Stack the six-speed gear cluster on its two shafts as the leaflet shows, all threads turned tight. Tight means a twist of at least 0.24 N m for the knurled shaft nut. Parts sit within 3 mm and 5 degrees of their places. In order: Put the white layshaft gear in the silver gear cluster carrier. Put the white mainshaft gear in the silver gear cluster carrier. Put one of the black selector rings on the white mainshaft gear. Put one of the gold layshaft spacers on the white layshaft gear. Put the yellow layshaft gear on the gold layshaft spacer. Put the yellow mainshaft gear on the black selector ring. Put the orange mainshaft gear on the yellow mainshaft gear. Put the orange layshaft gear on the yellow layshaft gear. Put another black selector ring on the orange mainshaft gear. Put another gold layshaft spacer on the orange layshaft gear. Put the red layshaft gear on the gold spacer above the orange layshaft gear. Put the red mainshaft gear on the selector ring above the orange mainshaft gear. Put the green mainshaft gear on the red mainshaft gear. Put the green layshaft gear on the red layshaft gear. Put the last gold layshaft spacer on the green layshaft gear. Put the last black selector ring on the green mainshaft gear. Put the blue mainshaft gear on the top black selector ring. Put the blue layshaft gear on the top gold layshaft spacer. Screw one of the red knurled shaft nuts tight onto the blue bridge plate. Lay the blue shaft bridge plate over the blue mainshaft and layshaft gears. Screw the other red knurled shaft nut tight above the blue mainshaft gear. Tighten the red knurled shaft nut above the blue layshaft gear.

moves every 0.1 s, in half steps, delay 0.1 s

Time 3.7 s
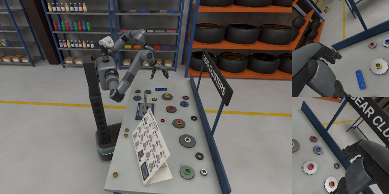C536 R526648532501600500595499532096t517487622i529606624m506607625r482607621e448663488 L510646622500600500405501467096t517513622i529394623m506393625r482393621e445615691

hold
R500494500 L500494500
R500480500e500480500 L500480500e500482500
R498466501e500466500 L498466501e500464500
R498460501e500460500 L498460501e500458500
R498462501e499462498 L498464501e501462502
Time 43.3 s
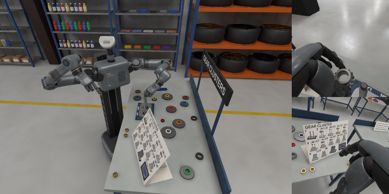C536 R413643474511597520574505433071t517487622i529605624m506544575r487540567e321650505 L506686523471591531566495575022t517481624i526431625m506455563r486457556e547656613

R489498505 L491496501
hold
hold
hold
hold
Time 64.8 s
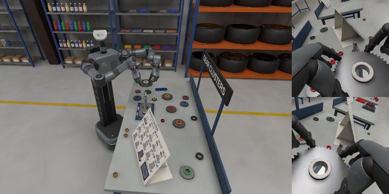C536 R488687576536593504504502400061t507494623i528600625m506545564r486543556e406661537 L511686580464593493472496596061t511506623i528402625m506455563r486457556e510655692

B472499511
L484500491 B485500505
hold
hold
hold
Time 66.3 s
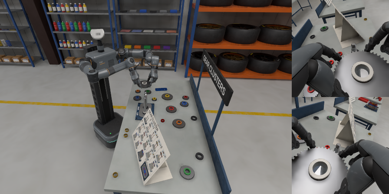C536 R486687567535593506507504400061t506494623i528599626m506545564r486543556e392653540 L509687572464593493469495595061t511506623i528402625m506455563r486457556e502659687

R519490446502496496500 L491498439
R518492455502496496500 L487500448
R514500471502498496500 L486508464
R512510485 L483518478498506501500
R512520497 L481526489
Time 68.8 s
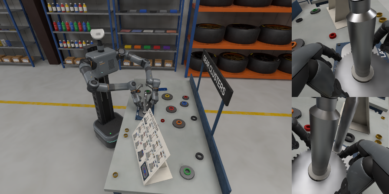C536 R489740553535593508507506400061t506494623i528598626m506545564r486543556e387677541 L512740558464593495469493595061t511506623i528402625m506455563r486457556e497682670

R511510505 L476518497
R511500505 L479506497
L478506496499504503500
hold
hold
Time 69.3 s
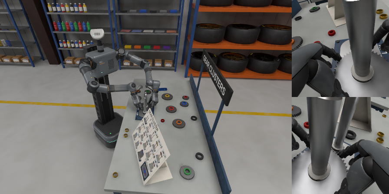C536 R489743553536593508507506400061t506494623i528598626m506545564r486543556e387680542 L512743558464593495469493595061t511506623i528402625m506455563r486457556e496684668

R508498504t508515504i499486502 L483504497t504489503i499515502
R502498503t503505502i500495501 L487504499t502496501i500505501
R497498502t499499500i500501500 L493504500t500501500i500499500
R494498502t499499500 L498504501t500501500i500498500
R490498499t499498500i500501500 L504502502t500501500i500498500
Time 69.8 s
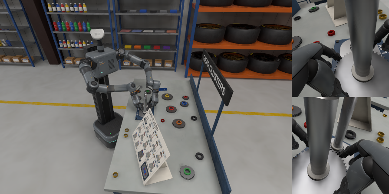C536 R488743553536593509507507400062t507493622i528600625m506545564r486543556e386680542 L512744558463593495470493595063t511507623i528400625m506455563r486457556e496684668

R487496499t500497499i500502499 L507498503t500502500i500499500
R483486497t502495499i500503499m500499502r500499502e488486489 L509492503t501503499i500497499m500500501r500500501
R481472496t506496500i500504499m500500506r500498506 L512484504t503504499i500497499m500501505r500501505
R472460494t508497500i501505498m500500506r500497506 L514478503t504504500i500497499m500502507
R466456492500498500500t507498500m500500506r500498506 L514476503500502500500t504503500m500501508r500501505
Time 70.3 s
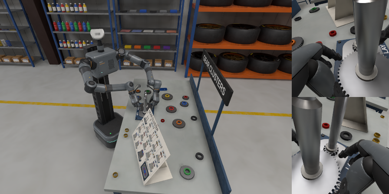C536 R484738552537593509508506400068t510489622i529602625m506544567r487541560e382678539 L514742559463593495471493596067t512510622i529397625m506456566r487458559e496683668

R466464482500490500500i500503499m500500505r500499505 L517474503500506500500t503502500i500498499m500500506r500501505
R473476474500482500500t502499500m500499505 L521472503498508501500t502501500m500500504r500501505
R480486473500474500500t502500500e453474481 L519474504498508501500
R485490474502468499500r500500501e452470482 L515476504500508500500t501500500m500500501
R489492476502466499500t501500500 L510478508501508502500
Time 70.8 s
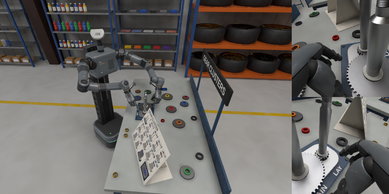C536 R476731547535593514524506403071t516487622i529606624m506543575r487540566e370671533 L519735560462592497477494597069t516513622i529399625m506457574r487459566e497680667

R489494476502464499500 L504480507501506502500
R491496475502464499500 L497484507500506500500m500500501
R491496475502466499500 L489488509500506500500e505490511
R491496475502466499500 L485492510500506500500e504492514
R492494474502466499500 L484492508498506501500e503496512
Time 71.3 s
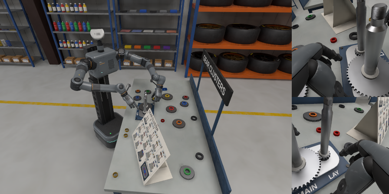C536 R473730541529592526555507416071t517487622i529606624m506543575r487540566e359665531 L519730562461592499483493598069t517513622i529399625m506457575r487459566e498678667

R491496472502466499500 L490496507
R491498472502466499500 L497498502
R492496474502466499500
R492496474500466500500
R492498474500466500500e509462499 Le500500500
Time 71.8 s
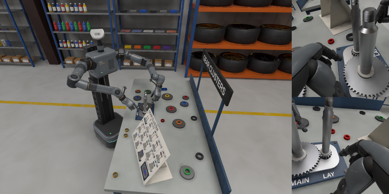C536 R471729534519591535579507439071t517487622i529606624m506543575r487540566e354658530 L517730563461592500485494599069t517513622i529399625m506457575r487459566e498677669

R492498474502464499500
R492496474502464499500
R492496474500466500500
R492496474500470500500
R491498475502474499500
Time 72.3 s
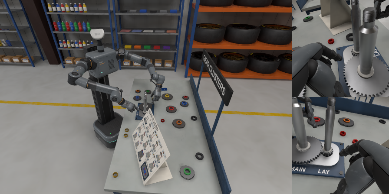C536 R468728526508591540594506467071t517487622i529606624m506543575r487540566e357653530 L517730563461592500485494599069t517513622i529399625m506457575r487459566e498677669

R493498486502484499500
hold
hold
R500500500498500501500
R503500501 L501500502 B501500499
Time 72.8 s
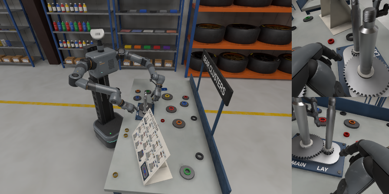C536 R467728524505591541597506476071t517487622i529606624m506543575r487540566e358656530 L517730563461592500485494599069t517513622i529399625m506457575r487459566e498677669

B507500493
B519500483
B532499471
R502508492 L503506491 B542498460
B549498454
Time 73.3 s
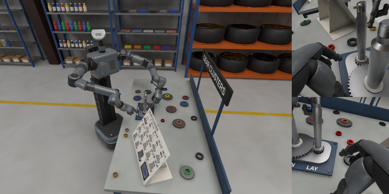C536 R466727512507591540595506470071t517487622i529606624m506543575r487540566e359656525 L518729548461592501491495599069t517513622i529399625m506457575r487459566e504677658

R498504494 L497502492 B553498454
L497498499 B554498454
B550498456
B542498463
B532499472
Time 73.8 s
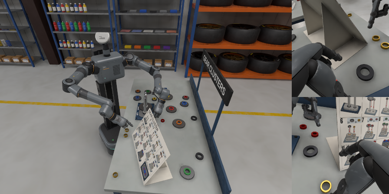C536 R458728476514591539589506454071t517487622i529606624m506543575r487540566e354656509 L515730503462592509508494599069t517513622i529399625m506457575r487459566e521677614

B520499484
R499492510 L499494510 B508499495
hold
R500494507
hold
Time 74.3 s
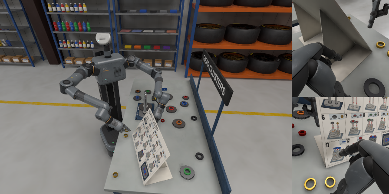C536 R455728469516591538587506450071t517487622i529606624m506543575r487540566e352656504 L514729493462592510513494599069t517513622i529399625m506457575r487459566e525677599

hold
hold
hold
hold
hold
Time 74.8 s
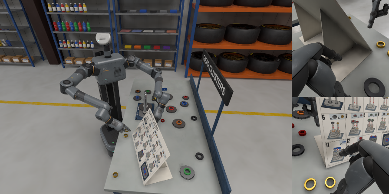C536 R455728468515591538587506451071t517487622i529606624m506543575r487540566e353656504 L514730492462592510512494599069t517513622i529399625m506457575r487459566e525677600

hold
B500500500
hold
R500502500t500510502i500497501 L497500502500502500500t500491502i500501500
R498518501t500515502i499492501 L484508513498512501500t500489502i499506500
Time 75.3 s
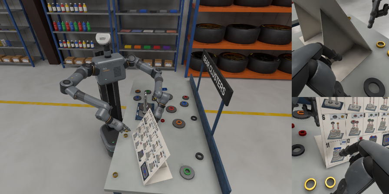C536 R455728468515591538587506451071t517487622i529606624m506543575r487540566e353656504 L514730492462592510513494599069t517513622i529399625m506457575r487459566e525677600

R497536502t500517501i499489501 L469520523499522503500i499509500
R497544502t500513500i499488500 L461526528501530504500t500494500i499508499
R497542502t500512500i499488500 L458526530501534504500t500496500i500501499
R497526499i499488500 L459526529499530503500t500499500
R498508501t500507500i500498500 L465520523499524503500t500494500i500505500m500500499
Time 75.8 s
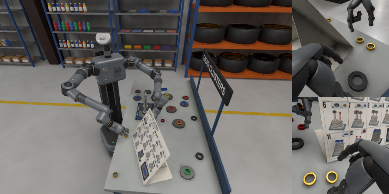C536 R455737469515591539587506451040t517510624i527588625m506543575r487540566e354660504 L505736500463591519536495593051t517500624i528408625m506457575r487459566e524681600

Rt500510499i500495500m500500499r500500499 L481510515499514503500t500498500i500502500m500499500
Rt500501500i500496500m500501500r500501500 Lt500494500i500506500m500500499
L500500500t500501500i500498500m500500501
Rt500499500i500497500r500500501
R502502499t500498500 L497502499
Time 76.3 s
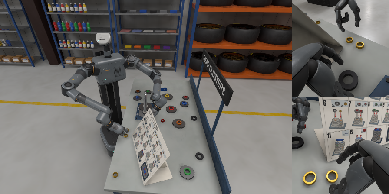C536 R455738469515591538587506451031t517515623i527581625m506544575r487541566e354661504 L501738502464591522544496590046t517496624i527411625m506456575r487459566e523683600

R507510500t500504500i499494500m500499499r500500499 L492512496
R516522502t500498500i500499500m500499500r500499500 L487524492
R520536501r500500501 L485534488
R520542501m500500501r500500501 L488542489
R513540501e522518500 L490540492
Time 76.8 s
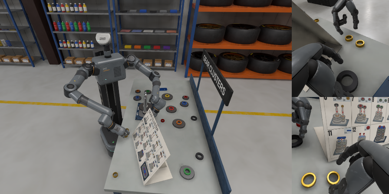C536 R458744469515591538587506451030t517514623i526578625m506543575r487540567e357664504 L499744500464591522544496590048t517498624i528409625m506456575r487459566e521685598

R506534501 L495534496
R501526502 L498526501
R500520500 L498520501
R500510500 L500510500
hold
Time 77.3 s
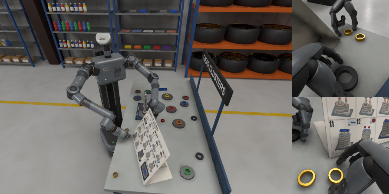C536 R460751469516591538587506451031t517513623i526578625m506544575r487540567e361669504 L497751499464591522544496590049t517498624i528409625m506456575r487459566e518688596

Ri500502500
hold
Rt500503500i500498500 Lt500498500i500502500
R497502499t500505500i500496500 L500500500t500496500i500505500
R496500501 L500498500500500500500
Rt500504500i500496500 Lt499496500i499505500
R498500501t500504500i500496500 Lt499496500i499505500
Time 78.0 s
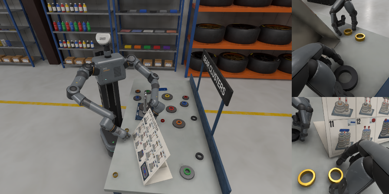C536 R459751469516591538587506451026t517517623i526576625m506544575r487540567e361669504 L498751500464591522544495590044t517496624i527413625m506456575r487459566e518688596

Rt500504500i500496500 Lt500496500i500505500
Ri500496500 L500500500t500497500i500505500
Rt500504500i500496500 Lt500497500i500505500
Ri500496500 Li500499500
Rt500504500i500496500 Lt500497500i500498500
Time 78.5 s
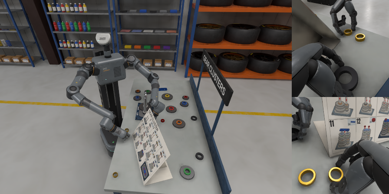C536 R459751469516591538587506451020t517521624i526570625m506544575r487540567e361669504 L498751499464591522544496590037t517491624i527420625m506456575r487459566e518688596

Rt500501500i500499500 Li500505499m500500499
Rt500508498i499493498m500500498r500500498 Lt500490499i499514498m500500497r500500498
Rt501515497i499486496m500500497r500500497 Lt501483498i499520496r500500497
Rt501516496i499485495r500500497 Lt501480498i499518497m500500497
Rt501509498i499491498m500500497r500500497 Lt501478497i498519496m500500497r500500497
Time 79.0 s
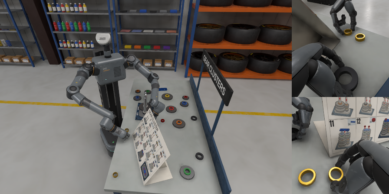C536 R459750469515591538587506451016t517523623i525567624m506544573r487540565e361668504 L498751500464591522544495590034t517490623i526423624m506456573r487459564e518688596

Rt501507499i499494499m500500497r500500497 Lm500500497r500500497
Rm500500497r500500497 Lm500500497
Rm500500497r500500497 Lt502480498m500500497r500500497
Rt501509499i499491498m500500497r500500497
Lt503480498m500500497r500499497
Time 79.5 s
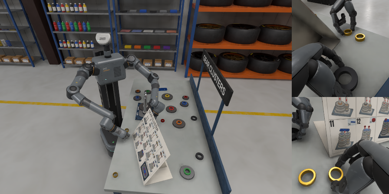C536 R459750469515591538587506451016t516524623i525568625m506544568r487540560e361668504 L498751500464591522544495590033t516489623i526423625m506456568r487459560e518688596

Rm500500497r500501498 L500498500
Rt502509498m500500497r500501498 L500484500t503479497m500500497r500499498e508488502
R500498500t502510498i499490497 L501464502
R499484503t502512498i499488497m500501498r500501499 L504438509
R500462507t501509498i499491498 L507418517500498500500m500499499r500499499
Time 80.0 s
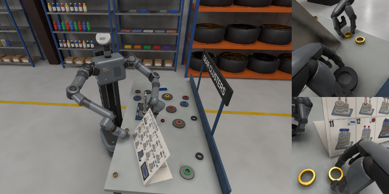C536 R459750469515591538587506450016t517524624i525568625m506544564r487541557e361668504 L498746500464591522544496590033t516489623i526423625m506456564r487458557e520686597

R502440518500502500500t502509498r500501499 L508404526500494500500
R503426534500504500500r500501499e473440499 L509398532500492500500
R505416547500508500500 L512396536501490502500
R506412556500512500500t502511498i499489497 L510396537501490502500e530452545
R506412563500514500500t503513497i499487496 L511398538501490502500e527450547
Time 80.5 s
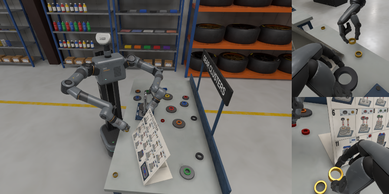C536 R460731477517591537584506446016t517524623i525568625m506545563r486543556e355656504 L500719508463591519537496593033t516489623i526423625m506455564r486457556e529677608

R507412565500512500500t503515497i499485496 L513400542500490500500
R508412567502512499500t503517496i499483495 L516404549500492500500
R508414567502514499500t503519495i498482494 L516416557501492502500
R508414567503514501500i498481494 L519438562501492502500
R507416565503512501500t504519495 L521464568501492502500t504479497i498520496
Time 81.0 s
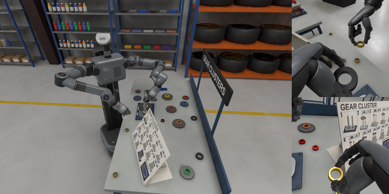C536 R462707495522591534577505436015t516524623i525567625m506545563r486543556e346642507 L504694521461591515529496596033t516489623i526423625m506455564r486457556e535664623

R508420562500510500500 L525484582501492502500
R507426558500510500500e498464511 L530494593500492500500e491448602
R507442546 L529496594500492500500e480434600
R504458531500504500500 L526496586501494502500
R500478514t504516496i499484495 L521496568503496501500
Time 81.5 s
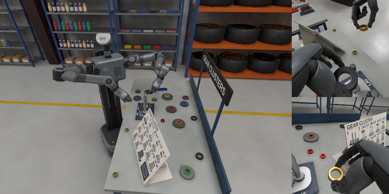C536 R465688510525591533571506430015t516525623i525567625m506545563r486543556e343634510 L512690545460591512521496598033t516489623i526423625m506455564r486457556e533651648

R499494503t504510498i499489497 L515496548
Rt503508499i499491498 L508498523
L503500508
Rt502509498 Lt504480498
hold
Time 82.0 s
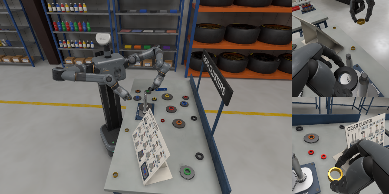C536 R464686511525591532570506429016t517523624i525567625m506545563r486543556e343633510 L514690553460591512520495598033t516489623i526423625m506455564r486457556e528640659

hold
hold
L484500501
L466500503
L456498505
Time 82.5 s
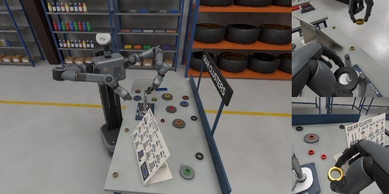C536 R465687511525591533570506429016t518523623i525568625m506545563r486543556e343633510 L512690553460591513520495598034t517489624i526423625m506455564r486457556e527640659

L451500506
L458508506
R500498500 L472516504
L486526500
L494534499501500502500
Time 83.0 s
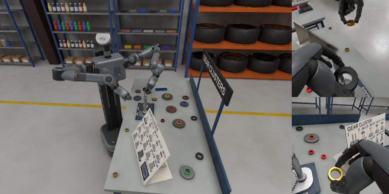C536 R464686511525591532571506429016t518523623i525568625m506545563r486543556e343633510 L502693555460591513520495598034t517489624i526423625m506455564r486457556e526637660

R500500500 L498534501
L501532502
L500526500
L497524499
L498524501
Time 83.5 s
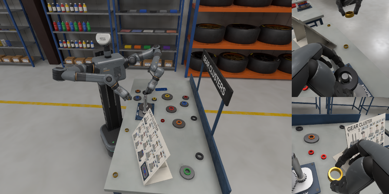C536 R464686511525591532571506429016t518523623i525568625m506545563r486543556e343633510 L502702555459590513520495598034t517489624i526423625m506455564r486457556e527641659

L500524500
L500526500
L500532500
L500544500
L500554500
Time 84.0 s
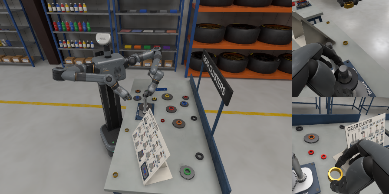C536 R464686511525591532571506429016t518523623i525568625m506545563r486543556e343633510 L502710555459590513520495598034t517489624i526423625m506455564r486457556e529644659

L500562500
L498570501
L498570501
L498566501
L500556500
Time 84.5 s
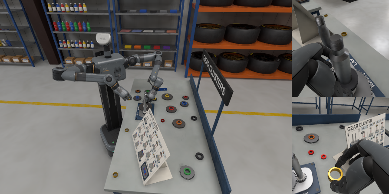C536 R465686511525591532571506429016t518523623i525568625m506545563r486543556e343633510 L501729555459590513520495598034t517489624i526423625m506455564r486457556e531655656

L500546500
L498532501
L500522500
L500510500
hold
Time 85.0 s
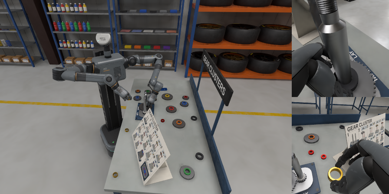C536 R464686511525591532571506429016t518523623i525568625m506545563r486543556e343633510 L501738554459590513520495598034t518490624i526424625m506455564r486457556e531663655

L498504501500498500500
hold
L498504501500500500500
R503500501 Lt502484499i499514498
R513502506 L499504503t501495500i500505500
R525502512 L499502503t500501500i500499500
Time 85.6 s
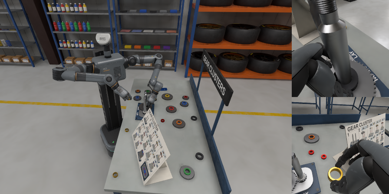C536 R465686511525591532571506429016t518523623i525568625m506545563r486543556e344633510 L501738554459591512520495598034t517490624i526424625m506455564r486457556e531663655

R534504518t501509498 Lt500501500i500499500
R540504524 L501502504t500502500i500499500
R545506528 L501500504t500502500i500498500
R549506530 L502496503t500505500i501493500m500500502r500501502
R550506529e558500490 L507484500t500506500i501488500m500501505r500501505
